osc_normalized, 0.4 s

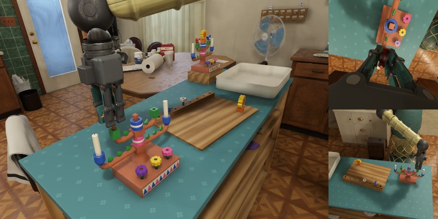R 865 87 213, 0 0 -100, -99 16 0, 19. Camera 503 370 436, 52 -73 -44, -83 -56 -5

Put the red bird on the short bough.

[0.002, 0.005, -0.062, 0.005, -0.001, 0.000, 0.74]
